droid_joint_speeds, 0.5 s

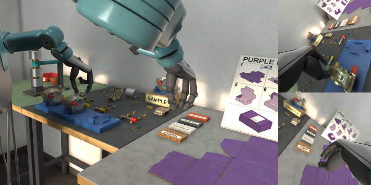R joints 55 50 -69 103 34 -64 58, 520 -242 147, 0 0 -100, 100 0 0, 17, tips 15 31 124, 21 62 126, 4 63 125. L joints 21 40 -45 120 14 -74 48, 416 180 100, -1 -1 -100, -99 12 0, 14, tips 15 -26 124, 15 -68 126, 6 -43 74. Torso joints 398. Base. Camera 76 -669 335, 57 78 -25, 82 -57 6

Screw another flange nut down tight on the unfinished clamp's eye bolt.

[0.00, 0.00, 0.00, -0.01, -0.01, 0.00, 0.00, 0.82, 0.000, 0.000, 0.000, 0.000, 0.000, 0.000, 0.000, 0.000, 0.000, -0.03, -0.70, 0.08, -0.30, -0.84, -1.01, 0.98, 0.85, 0.000, 0.000, 0.000, 0.000, 0.000, 0.000, 0.000, 0.000, 0.000, 0.003, 0.000, 0.000, 0.000]
